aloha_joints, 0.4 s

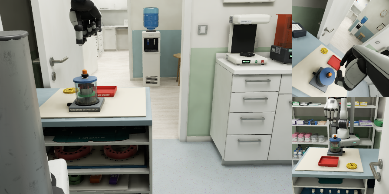R joints 30 -9 103 -4 59 -35, 536 -213 274, 0 1 -100, 96 -26 0, 8, tips 24 46 155, 25 88 157, 9 62 105, -14 57 94, -30 55 85. Torso joints 479. Base. Camera -517 -143 397, 90 -29 -32, -31 -95 -1
[0.530, -0.153, 1.794, -0.071, 1.036, -0.619, 0.06, 0.024, 0.046, 0.155, 0.025, 0.088, 0.157, 0.009, 0.062, 0.105, -0.014, 0.057, 0.094, -0.030, 0.055, 0.085, 0.479, 0.000, 0.000, 0.000]

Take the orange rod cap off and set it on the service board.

[0.529, -0.155, 1.792, -0.073, 1.040, -0.618, 0.06, 0.024, 0.045, 0.155, 0.025, 0.088, 0.157, 0.009, 0.062, 0.106, -0.014, 0.057, 0.094, -0.030, 0.055, 0.084, 0.474, 0.000, 0.000, 0.000]
